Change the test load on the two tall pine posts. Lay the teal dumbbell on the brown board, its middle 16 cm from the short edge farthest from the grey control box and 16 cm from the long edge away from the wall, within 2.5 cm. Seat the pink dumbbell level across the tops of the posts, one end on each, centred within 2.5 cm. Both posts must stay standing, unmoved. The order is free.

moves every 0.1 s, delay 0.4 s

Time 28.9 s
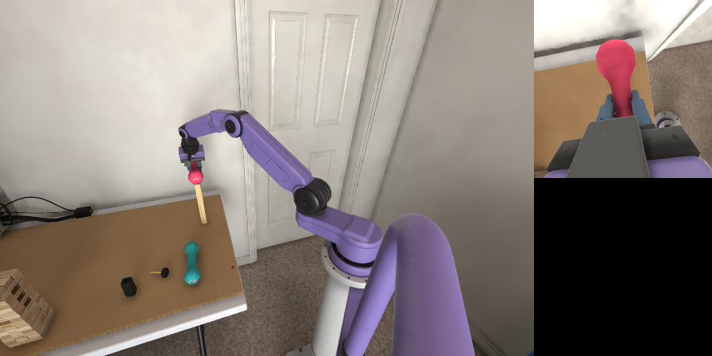C530 R423615466488593535595500531031e482544407

hold
hold
R500496499
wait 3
R500496499
hold
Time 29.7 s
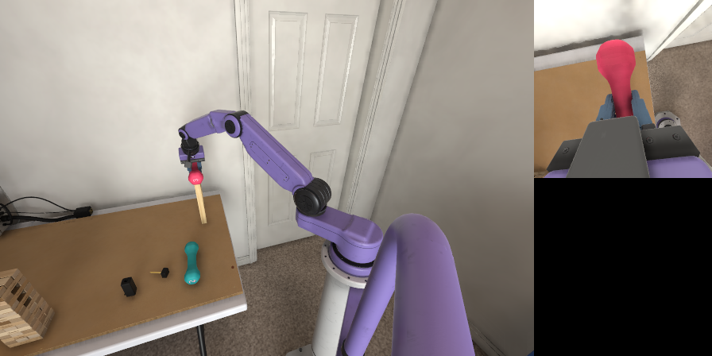C530 R423616465488593535595500531031e482544407

hold
hold
R500500500500500500521
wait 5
R501500500500500500540
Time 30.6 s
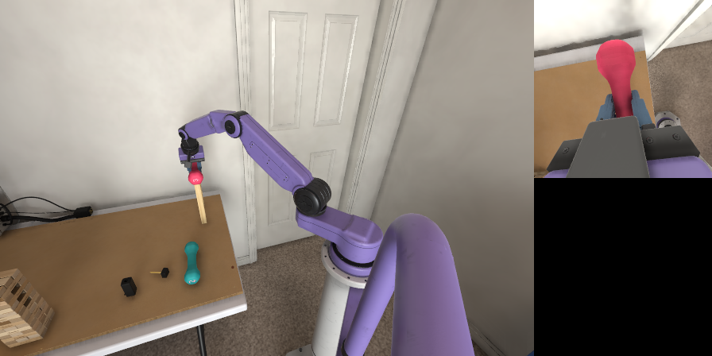C530 R422616466488593535595500531031e481545407

R502494498500500500540
R503485494500501500512
R503474489
R504465486
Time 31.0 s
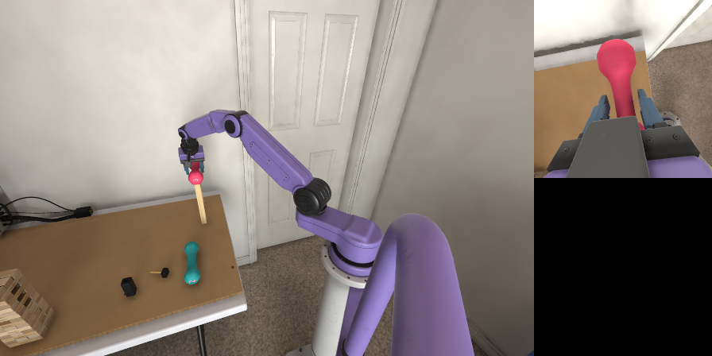C530 R422615465488593536595500531083e482544406

R505462485
R505465486
R503474490
R502484494
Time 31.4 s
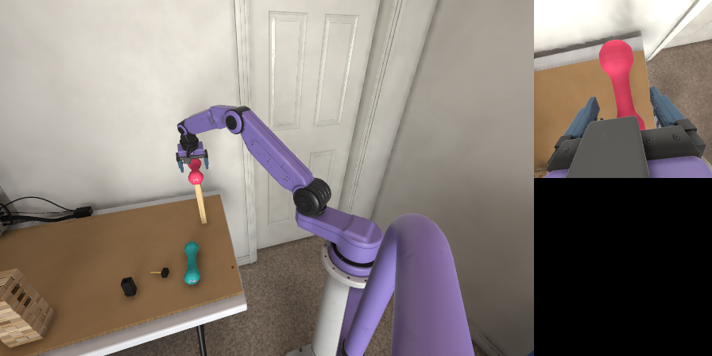C530 R424607462488593536595500530094e484537402

R501493497
R500498499
hold
hold
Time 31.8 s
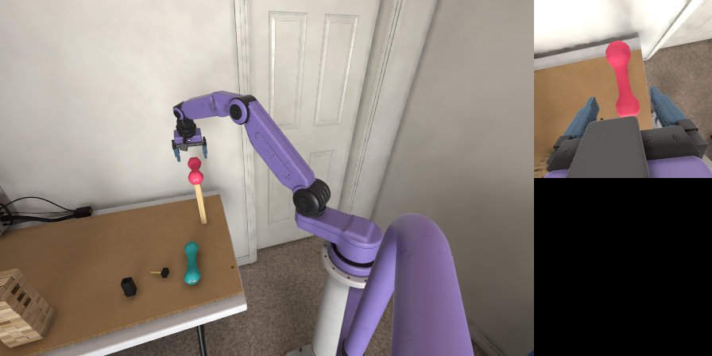C530 R425593457488593536595500530094e487531398

hold
hold
R501501501
hold
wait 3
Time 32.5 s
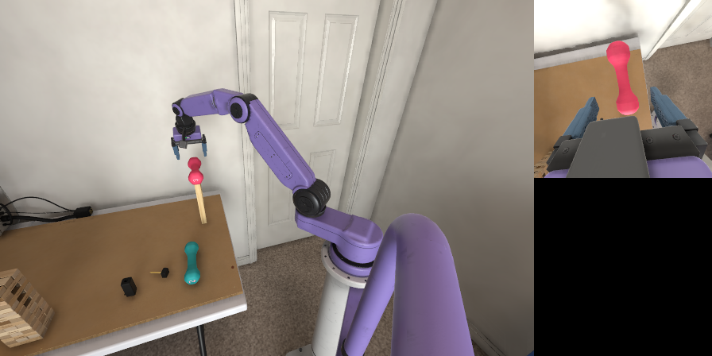C530 R425592456488593536595500530094e488531398

hold
hold
hold
hold
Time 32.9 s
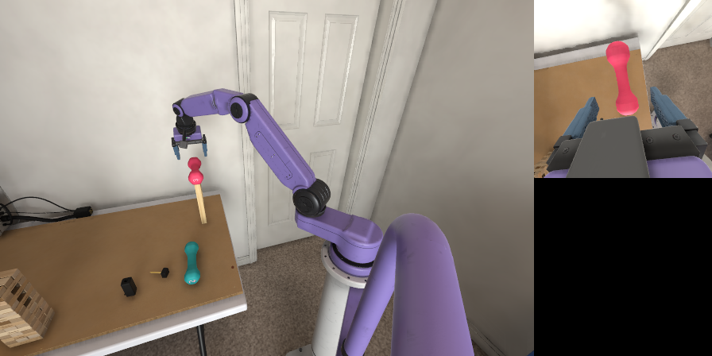C530 R426592457488593536595500530094e488531398

hold
hold
hold
hold
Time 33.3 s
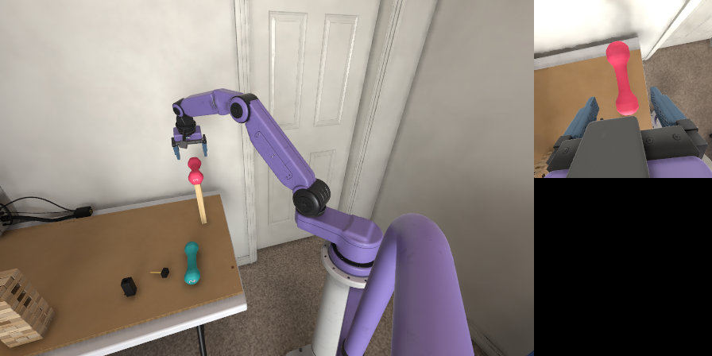C530 R426592457488593536595500530094e488531398

done
